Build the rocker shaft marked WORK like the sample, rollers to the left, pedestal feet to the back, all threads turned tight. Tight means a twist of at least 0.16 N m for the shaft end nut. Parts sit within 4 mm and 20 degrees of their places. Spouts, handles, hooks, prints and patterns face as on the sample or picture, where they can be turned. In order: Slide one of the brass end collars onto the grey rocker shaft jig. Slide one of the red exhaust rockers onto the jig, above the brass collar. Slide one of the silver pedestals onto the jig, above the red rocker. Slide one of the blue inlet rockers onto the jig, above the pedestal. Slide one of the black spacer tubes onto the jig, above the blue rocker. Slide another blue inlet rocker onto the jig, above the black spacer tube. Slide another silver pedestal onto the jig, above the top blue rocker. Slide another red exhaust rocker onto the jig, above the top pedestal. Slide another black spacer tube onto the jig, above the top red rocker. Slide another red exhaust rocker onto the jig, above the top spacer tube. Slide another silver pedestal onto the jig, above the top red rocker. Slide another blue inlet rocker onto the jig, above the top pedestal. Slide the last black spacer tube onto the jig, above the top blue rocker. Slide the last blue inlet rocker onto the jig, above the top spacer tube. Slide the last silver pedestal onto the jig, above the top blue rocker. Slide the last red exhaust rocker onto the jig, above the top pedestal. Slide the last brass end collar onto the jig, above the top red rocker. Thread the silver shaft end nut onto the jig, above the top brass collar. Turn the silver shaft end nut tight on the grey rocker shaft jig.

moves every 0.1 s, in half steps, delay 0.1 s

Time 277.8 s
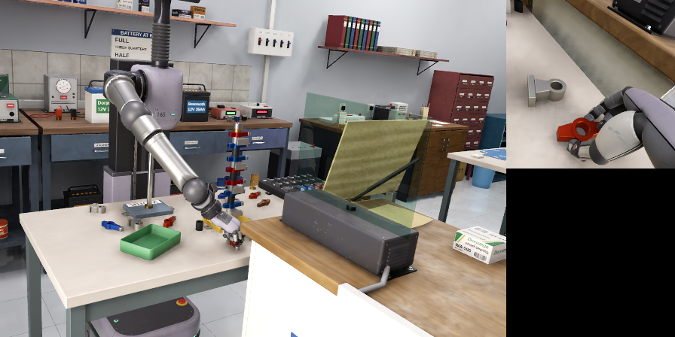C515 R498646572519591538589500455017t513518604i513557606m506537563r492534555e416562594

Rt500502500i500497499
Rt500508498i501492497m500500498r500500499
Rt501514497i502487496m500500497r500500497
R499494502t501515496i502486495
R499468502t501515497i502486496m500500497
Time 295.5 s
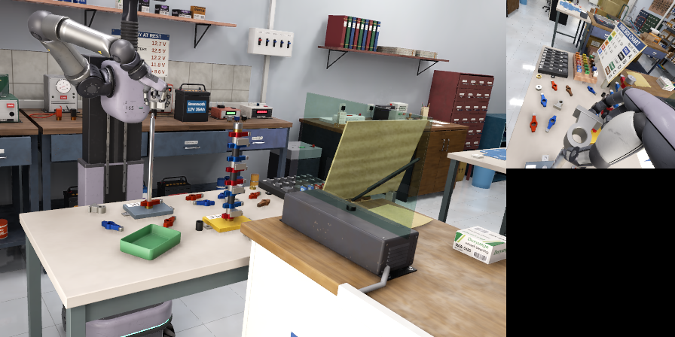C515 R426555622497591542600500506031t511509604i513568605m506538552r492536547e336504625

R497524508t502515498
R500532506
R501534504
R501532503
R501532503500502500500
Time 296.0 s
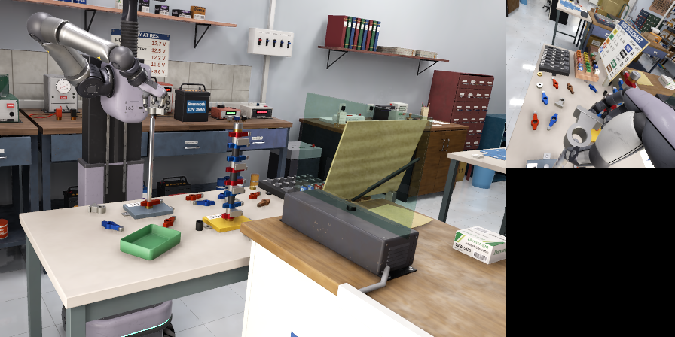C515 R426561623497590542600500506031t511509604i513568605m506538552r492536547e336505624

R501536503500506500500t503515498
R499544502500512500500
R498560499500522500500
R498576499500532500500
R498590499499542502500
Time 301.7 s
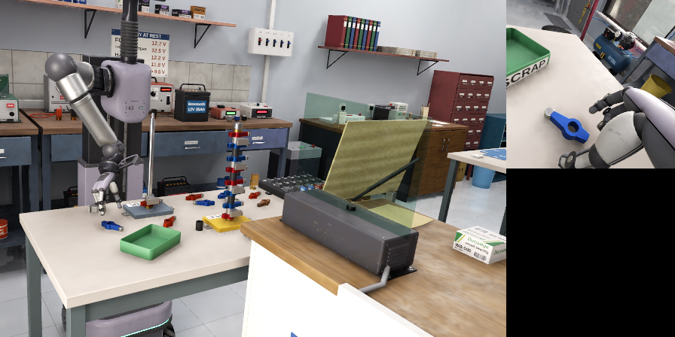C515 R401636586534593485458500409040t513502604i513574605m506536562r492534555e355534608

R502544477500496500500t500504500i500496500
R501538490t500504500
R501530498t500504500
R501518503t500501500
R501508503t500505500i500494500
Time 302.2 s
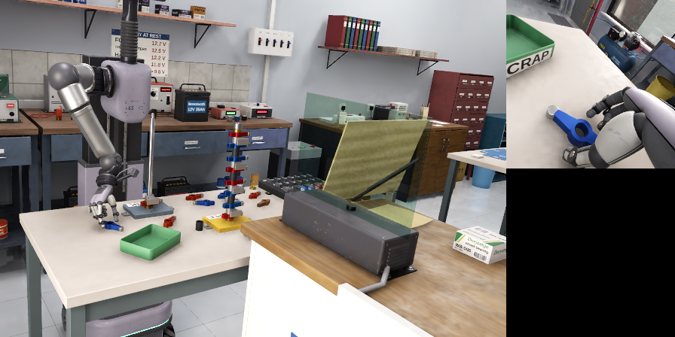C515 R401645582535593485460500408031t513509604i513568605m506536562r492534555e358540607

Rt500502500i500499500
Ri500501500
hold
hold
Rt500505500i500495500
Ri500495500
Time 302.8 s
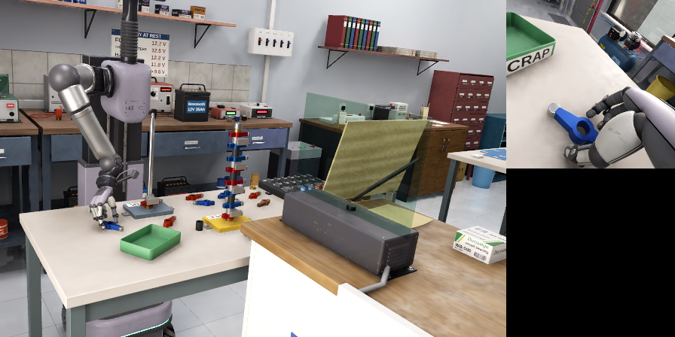C515 R401645582535593485460500408029t513511604i513568605m506536562r492534555e358541607

Ri500495500
Rt500504500i500495500
Rt500504500i500495500
Ri500495500
Rt500504500i500495500
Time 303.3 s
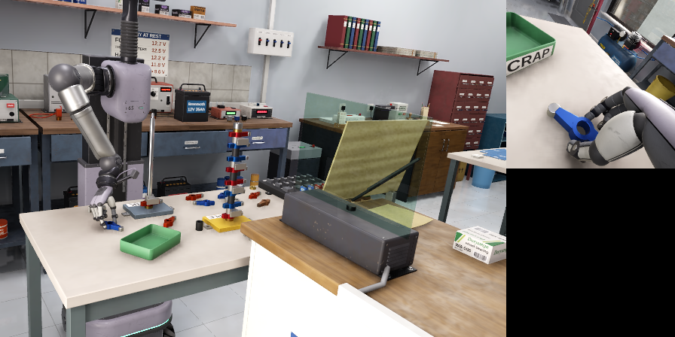C515 R401645582535593485460500408019t513517604i513560605m506536562r492534555e358541607

Rt500504500i500495500
Rt499500500i500498500
Rt500505499i501494498
Rt501511498i502489497m500500498r500500498
Rt501515497i502486496m500500497
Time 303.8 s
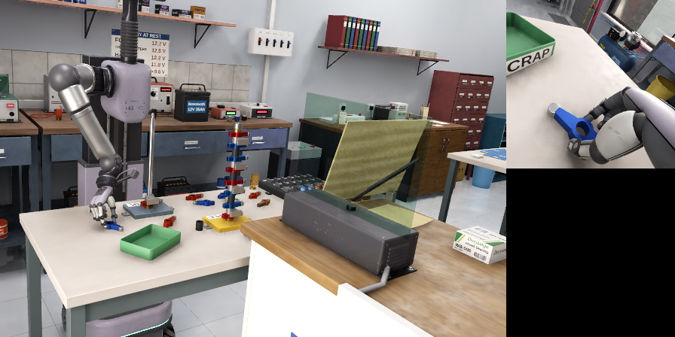C515 R401645582535593485460500408016t513518605i513557606m506536562r492534555e358541607

R510488497r500500497
R528466487t501515496i501486496m500500497
R556446475498498499500m500500497r500500498
R581436465498494499500i502486496r500500498e533466510
R598434459500490500500m500500497r500500498e540466512
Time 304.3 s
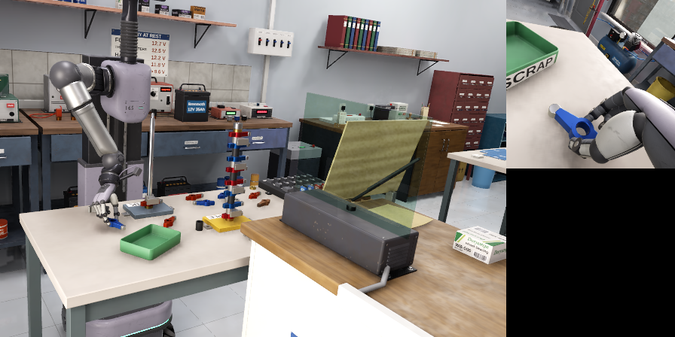C515 R405641580535593485460500408013t513520604i512556605m506536558r492534552e360538608

R607438456500484500500e542472513
R613440458498478499500m500500498r500500498
R615442463499476497500
R616440467499474497500m500501498r500501498
R616436472499474497500
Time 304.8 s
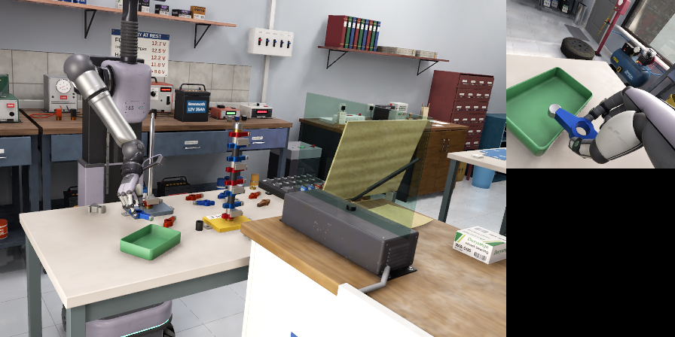C515 R427629571536593489472500404013t513520604i513556605m506536555r492534549e370533610

R614432479499474497500
R612428485499474497500
R609424492499476497500r500501499
R606418500499476497500
R601412509499474497500
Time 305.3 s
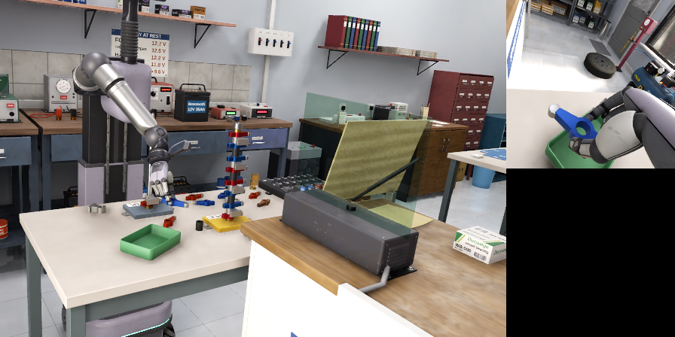C515 R452614566539592496490500400014t513520604i513556605m506537553r492535548e381530615

R591404518499474497500
R575396529499474497500
R555388541501474498500
R523388553500474500500
R488392562500474500500
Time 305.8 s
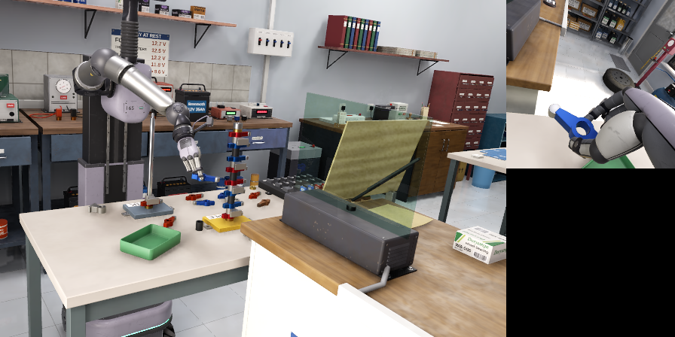C515 R471594570541591504509500400014t513520604i513556605m506537553r492536547e385526619

R454402569499474497500
R430412571501474498500
R415424571501474498500
R407434571501474498500
R402442571500474500500
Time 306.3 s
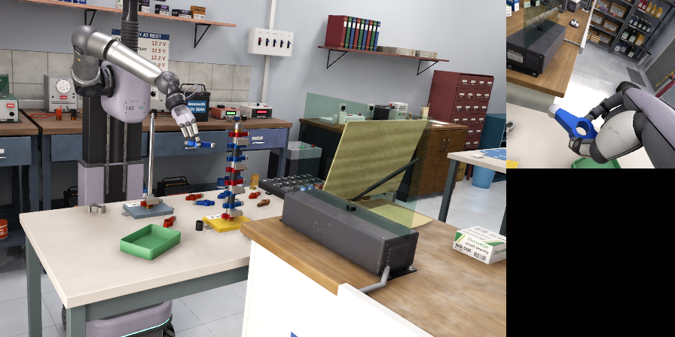C515 R462573584540591511528499404014t513520604i513556605m506537553r492536547e368510620

R398446570502474501500
R398450572502474501500
R397452574502474501500
R401456579502476501500
R408460584502478501500
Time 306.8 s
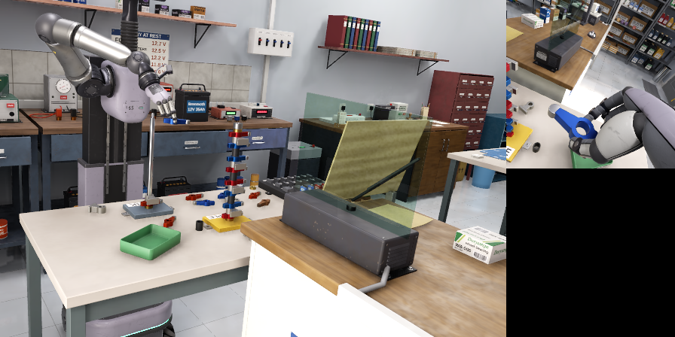C515 R441561599538591519546499411014t513520604i513556605m506537553r492536547e340506622

R422470587502480501500e401542515
R440484585502486501500e422550504
R458498574502490501500e446552496
R473510563e468538495
R486514546e482524496
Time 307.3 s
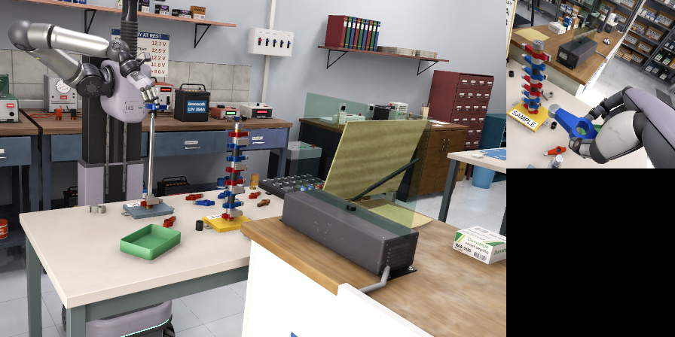C515 R425556617536590524557499418014t513520604i513556605m506537553r492536547e320514625

R494510528
R498504512
hold
hold
hold
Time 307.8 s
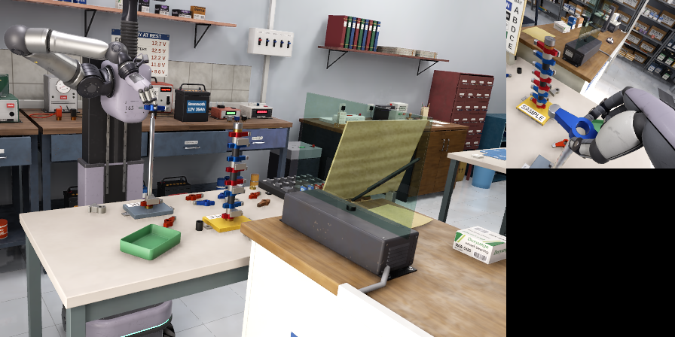C515 R422558622535590525558500418014t513520604i513556605m506537553r492536547e318517625

R504504501
R506510502
R505520504
R503524503
R501528503
R500530500
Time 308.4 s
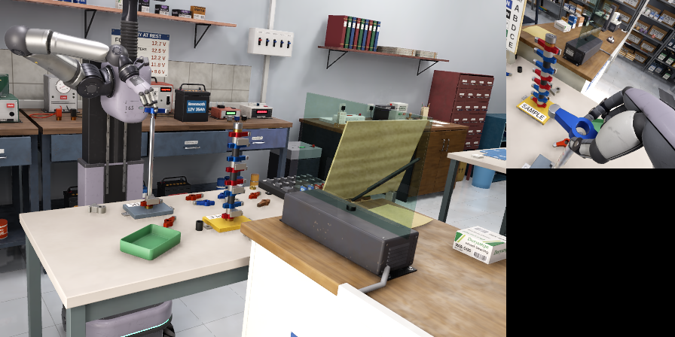C515 R423560623535590525558500418014t513520604i513556605m506537553r492536547e318517624

R502532501
R501538503
R501550503500498500500
R501566503
R502590501500496500500
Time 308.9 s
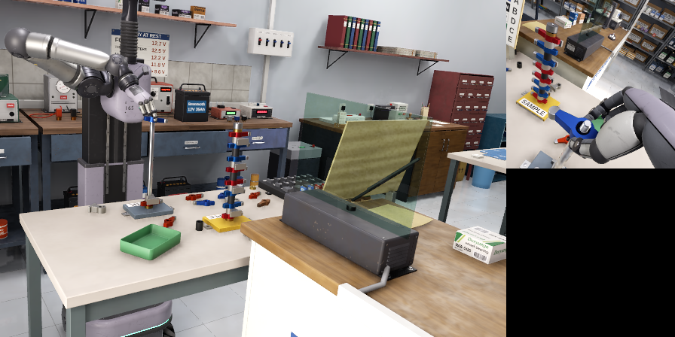C515 R423568622535590525558500419014t512520604i513556605m506537553r492536547e319519622

R504608501500494500500
R502622501500494500500
R501626503500494500500
R501628503500494500500e529564466
R503626503500492500500e527570467
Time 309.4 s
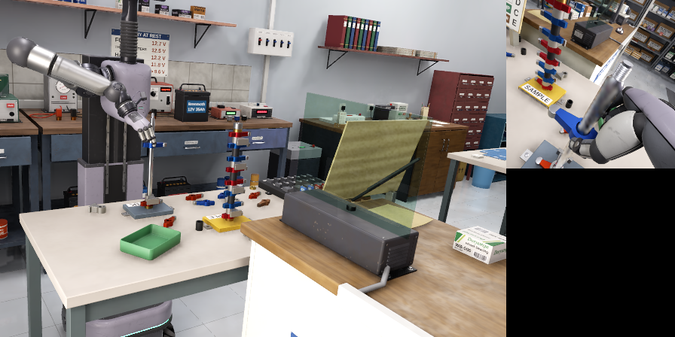C515 R423591622534590526561500421014t512520604i513556605m506537553r492536547e324526617

R502624501t503514497
R501618503498494499500
R501606503498494499500
R503588503
R501568503
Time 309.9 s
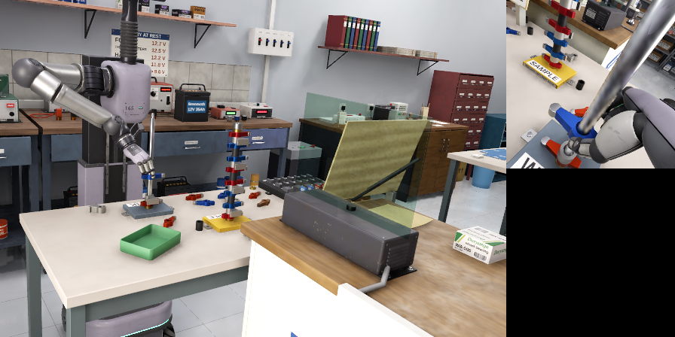C515 R423618622533590528565500424014t513520604i513556605m506537553r492536547e330541611

R501552503
R501540503
R503528503
R503518503
hold
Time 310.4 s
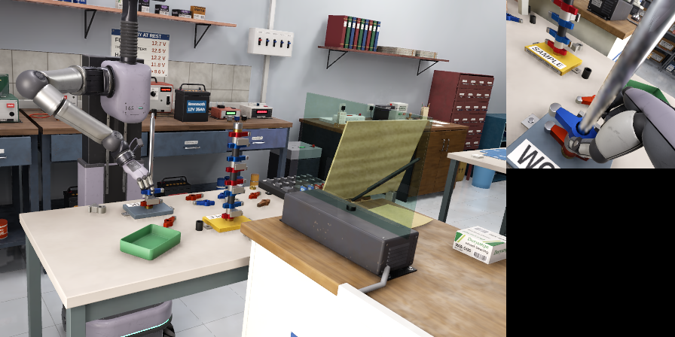C515 R423630622533590528565500424014t514520604i513556605m506537553r492536547e333549609

R501502503
hold
hold
Rt500507498i501493498
R501498503t499500500i500499500
R501496503t500498500i500502500
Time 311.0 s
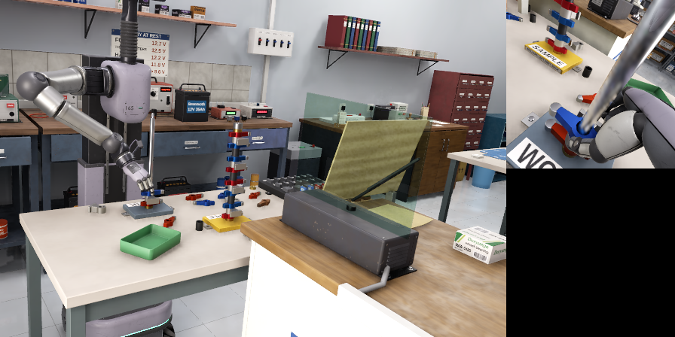C515 R423630622533590528565500424014t514520604i513556605m506537553r492536547e334549609

R502492501t500497500i500503500
R502480501t500496500i500504500
R499468497500498500500t500493500i500508500m500499502r500499502
R481462481t500490500i500512500m500500505r500499504e464472512
R465466456t500492500m500499506r500499504e448470520
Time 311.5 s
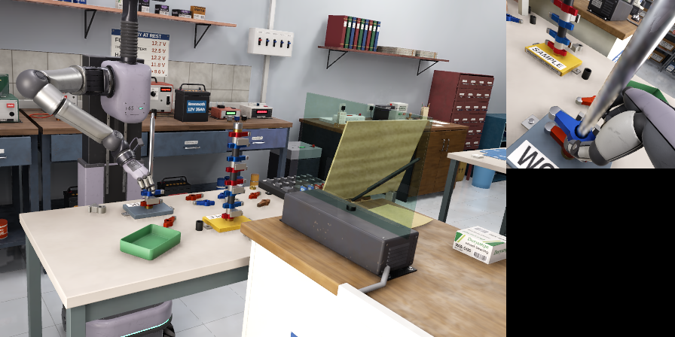C515 R423628622533590528566500425021t513515604i513561605m506537553r492536547e333547609

R461482420499496502500m500499506r500499505e455464518
R472498394499490502500m499500505r500499504e487460508
R499512379500484500500r500499504
R530516375500478500500
R568514393500476500500m500500501
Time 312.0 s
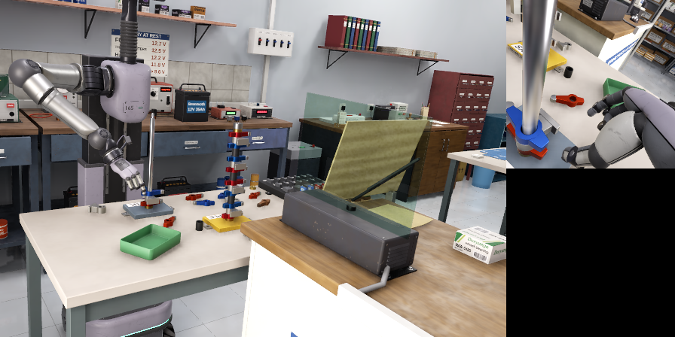C515 R417625605531590530570500428034t513507604i513571605m505536561r492534554e328540611

R599508421498474499500
R624500464497474501500
R635496497495474502500
R637496521492474504500
R632502528492476504500
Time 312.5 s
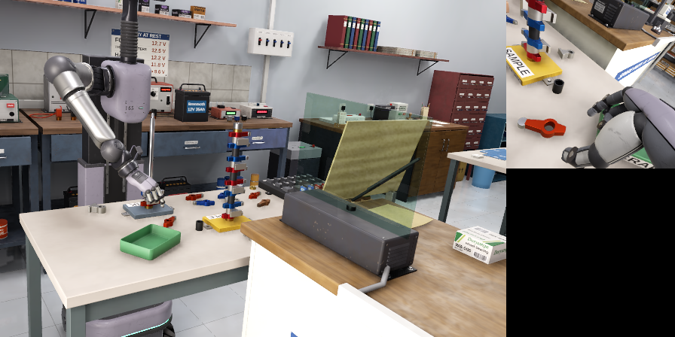C515 R437627590524591535582500443034t513507604i513571605m505536562r492533555e358535608

R616510525493478502500
R598520516495482502500
R573528503496488501500
R553532496497492501500
R528524493
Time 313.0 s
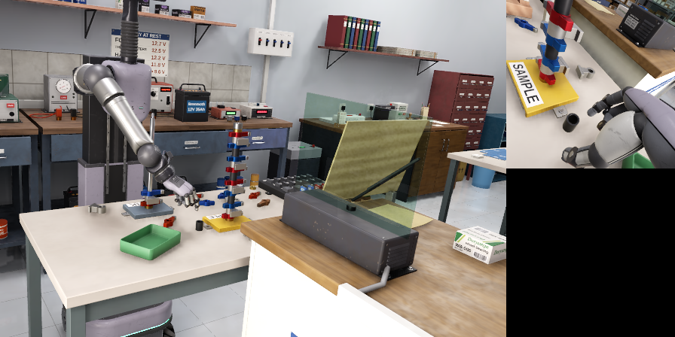C515 R461630594516593534590500457034t513507604i513571605m505536562r492533555e383541614

R512512496
hold
hold
hold
hold
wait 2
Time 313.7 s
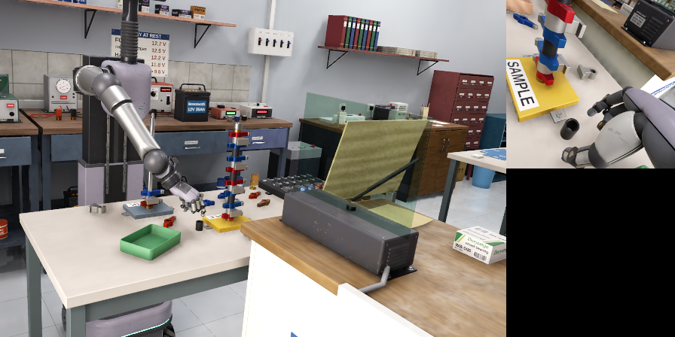C515 R464633592515593534591500458034t513507604i513571605m505536562r492533555e388546616

R499498504
hold
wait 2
R518514504t500504500i500496500
R531530507t500505500i500495500
R535542510i500495500
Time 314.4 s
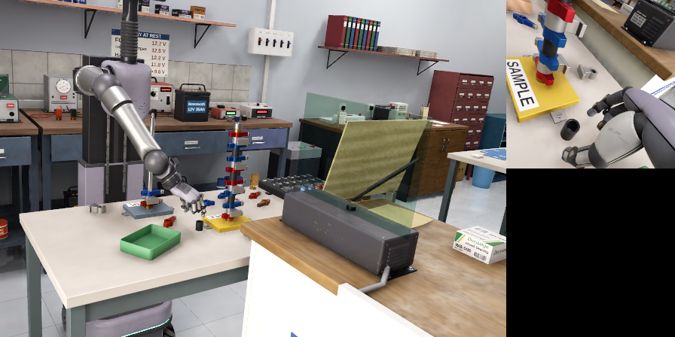C515 R465635593515593534591500458032t513509605i513569605m505536562r492533555e388546616

R525542507t500504500i500495500
R511538504t500504500i500495500
R503530503t500504500i500495500
R501518503t500504500i500495500
R501508503t500504500i500495500
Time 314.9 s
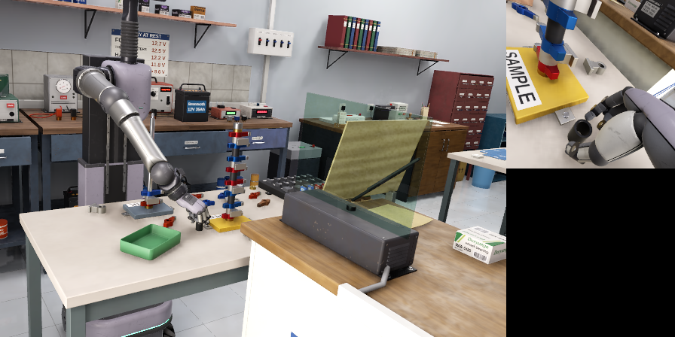C515 R469643593515593534591500458022t513515605i513562605m505536562r492533555e393557620

Rt500504500i500495500
Rt500504500i500495500
Rt499504500i500495500
Rt499504500i500495500
Rt499505500i500494500
